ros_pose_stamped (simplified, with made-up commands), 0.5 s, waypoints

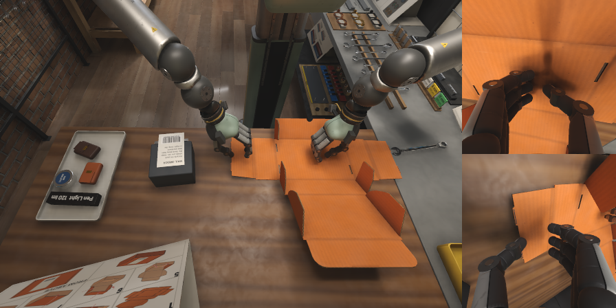R 462 -217 47, 16 44 -88, -2 89 45, 35, tips 0 -30 146, 23 23 146, 0 23 146, -23 22 146. L 471 59 22, 17 -16 -97, 8 99 -14, 15, tips 0 15 143, 23 -16 145, 0 -17 146, -23 -17 146. Base. Camera 814 -270 612, -52 4 -86, 6 100 2
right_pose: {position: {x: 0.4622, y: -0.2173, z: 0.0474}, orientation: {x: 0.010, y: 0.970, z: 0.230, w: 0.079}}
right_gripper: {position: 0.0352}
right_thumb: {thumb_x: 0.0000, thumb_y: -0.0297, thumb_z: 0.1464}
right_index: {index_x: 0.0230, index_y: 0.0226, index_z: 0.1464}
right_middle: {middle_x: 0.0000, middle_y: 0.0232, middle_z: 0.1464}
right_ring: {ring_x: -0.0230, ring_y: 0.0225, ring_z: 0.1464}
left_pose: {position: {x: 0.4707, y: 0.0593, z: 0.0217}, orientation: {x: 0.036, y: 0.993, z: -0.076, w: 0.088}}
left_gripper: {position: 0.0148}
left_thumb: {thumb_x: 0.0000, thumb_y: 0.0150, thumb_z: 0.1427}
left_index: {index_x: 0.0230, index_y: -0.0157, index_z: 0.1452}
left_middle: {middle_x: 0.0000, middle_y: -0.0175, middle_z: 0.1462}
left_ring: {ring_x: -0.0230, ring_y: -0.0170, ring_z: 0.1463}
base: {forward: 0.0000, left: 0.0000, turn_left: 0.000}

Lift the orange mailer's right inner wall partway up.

right_pose: {position: {x: 0.4637, y: -0.1957, z: 0.0672}, orientation: {x: 0.017, y: 0.989, z: 0.124, w: 0.077}}
right_gripper: {position: 0.0193}
right_thumb: {thumb_x: 0.0000, thumb_y: -0.0170, thumb_z: 0.1432}
right_index: {index_x: 0.0230, index_y: 0.0227, index_z: 0.1463}
right_middle: {middle_x: 0.0000, middle_y: 0.0227, middle_z: 0.1462}
right_ring: {ring_x: -0.0230, ring_y: 0.0227, ring_z: 0.1464}
left_pose: {position: {x: 0.4709, y: 0.0602, z: 0.0164}, orientation: {x: 0.035, y: 0.992, z: -0.078, w: 0.089}}
left_gripper: {position: 0.0183}
left_thumb: {thumb_x: 0.0000, thumb_y: 0.0180, thumb_z: 0.1443}
left_index: {index_x: 0.0230, index_y: -0.0179, index_z: 0.1462}
left_middle: {middle_x: 0.0000, middle_y: -0.0176, middle_z: 0.1461}
left_ring: {ring_x: -0.0230, ring_y: -0.0172, ring_z: 0.1462}
base: {forward: -0.0001, left: -0.0001, turn_left: 0.000}
